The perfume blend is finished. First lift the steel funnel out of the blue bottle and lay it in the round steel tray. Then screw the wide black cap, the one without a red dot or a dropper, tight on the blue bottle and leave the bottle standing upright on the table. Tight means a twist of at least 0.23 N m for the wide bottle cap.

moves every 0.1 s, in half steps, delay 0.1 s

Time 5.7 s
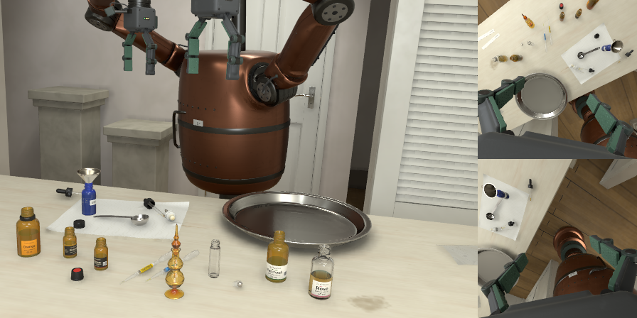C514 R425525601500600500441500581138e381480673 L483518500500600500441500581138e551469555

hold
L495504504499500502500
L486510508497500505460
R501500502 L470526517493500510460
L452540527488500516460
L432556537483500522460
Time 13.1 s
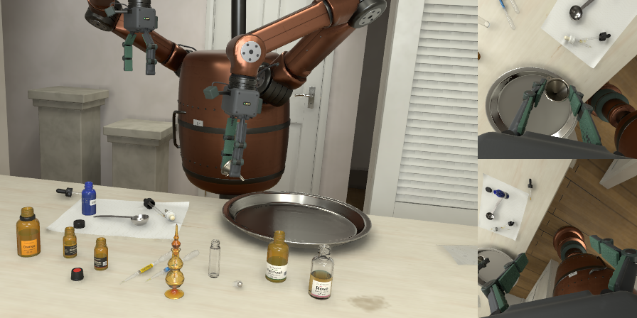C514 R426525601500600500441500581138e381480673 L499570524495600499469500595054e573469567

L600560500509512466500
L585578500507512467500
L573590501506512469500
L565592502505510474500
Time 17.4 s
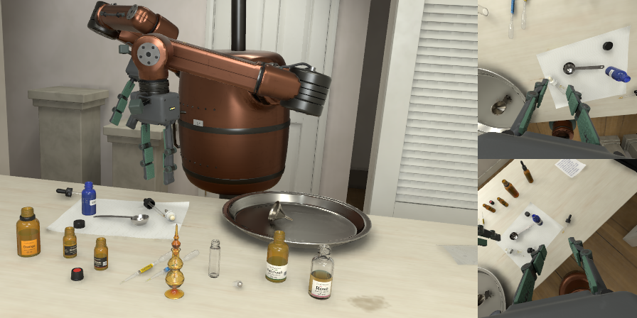C514 R423557564468585457420500560056e388489657 L450573508505600507413500549047e532525526

R498574415466480520500 L373488473487456506500e391494497
R496572416466480520500 L377494472489458505500e392496502
R495576418468480518500 L384514476491460505500
R492578423471482515500 L395532477493460504500
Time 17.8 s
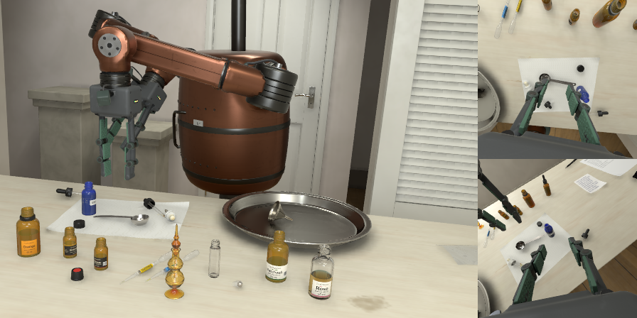C514 R422570549465571439413500550056e390497651 L429572504501600503403501525047e512524526

R489578433478486511500 L411548482494464502500
R487572443485490506500 L429554485494470502500
R488556460491496505500 L449548490496478501500
R490540474 L466534491497484503500
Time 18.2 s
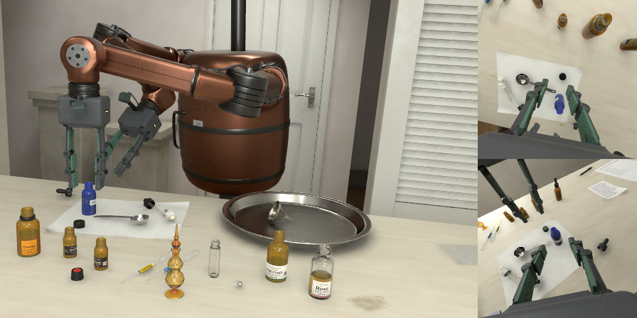C514 R420583538465563430410500544056e392507647 L415580501501600501400501507047e499529529

R494522487 L482520495
hold
hold
L501500502500500500500
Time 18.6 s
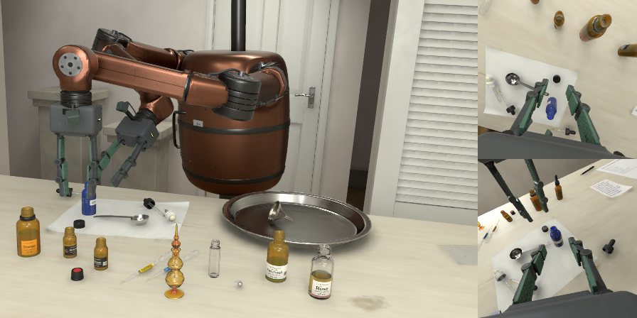C514 R419585537465562430410500544056e393509645 L413582500500600500400500503047e497530529

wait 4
L501498502
hold
hold
L501510502500500500492
L501526502
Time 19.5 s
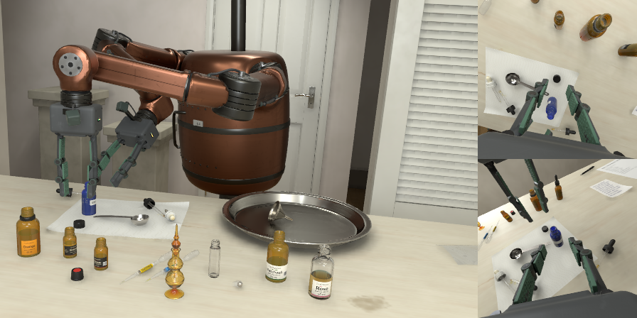C514 R419585537465562430410500544056e392509645 L413582500500600500400500503046e497530529

L501550504
L503568503
L503572503
L502564501
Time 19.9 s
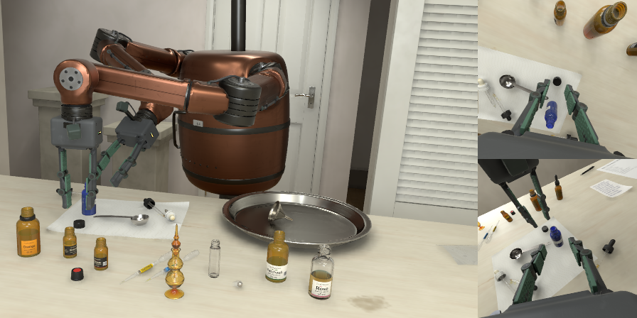C514 R419585537465562430410500544056e392509645 L414592501500600500400500503039e498535529

L501544502
L501526502500500500462
L501512502498502501500
hold
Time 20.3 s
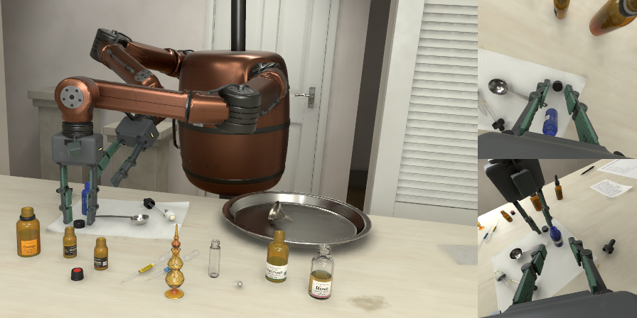C514 R419585537465562430410500544056e392509645 L414598501500600500400500503037e498538529

hold
L500498500500502500500
hold
L500496500
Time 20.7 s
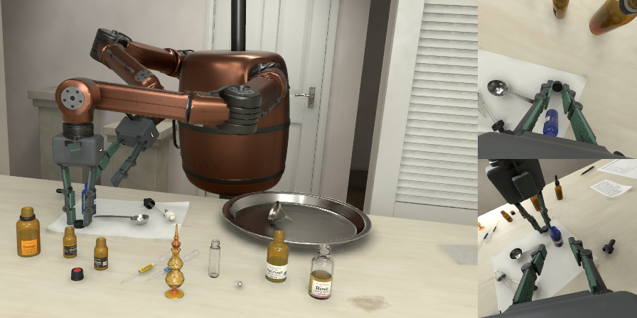C514 R419585537465562430410500544056e392509645 L414599501500600500400500504023e499538529

L501488502
L501478502
L501470502
L500468500
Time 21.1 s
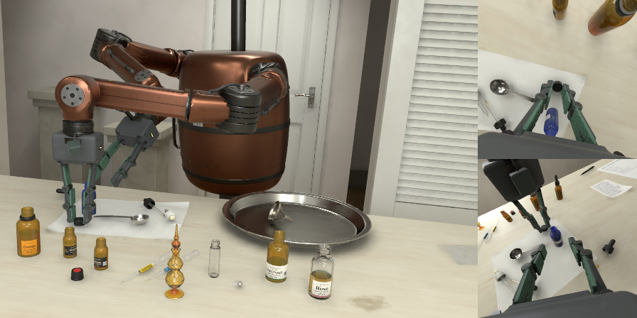C514 R419585537465562430410500544056e392509645 L414597501500600500400500504023e499538529

L500476500
L500488500
hold
hold
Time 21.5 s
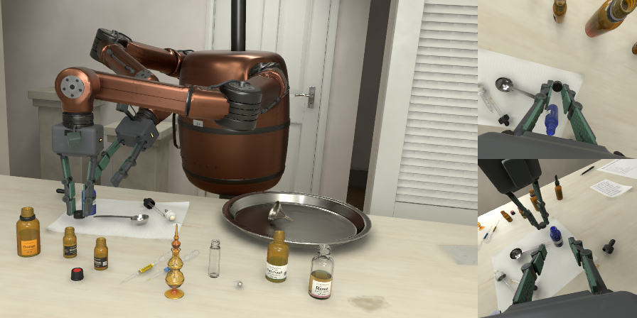C514 R419585537465562430410500544056e392509645 L414593501500600500400500504023e499536529

R495506491500498500492 L501490502500498500500
R490516480 L501478502500494500500
R480532462 L500456500500488500500e498474499
R475544449 L499438502500482500500e496464499
R473548443 L498424507500476500500
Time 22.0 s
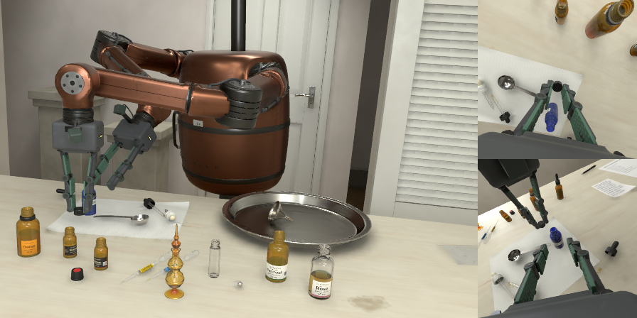C514 R417589532465562429410500544048e394513643 L414589501500600500400500500023e498532529

R475544449 L499424517500472500500
R481534464 L499438532500466500500
R489520476498500501460 L499458546502462499500
R495510489498500501460 L496480564502456499500
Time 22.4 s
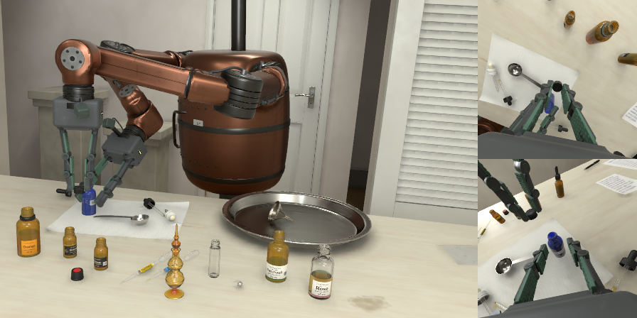C514 R413596524465562430410500544048e398520640 L413577504500600500402500482023e499528529

R499502496499500498460 L497494576502456499500
R500500500499500498460 L496504578502456499500
R500498500500500500464 L496506570500462500500
L497506553502470499500
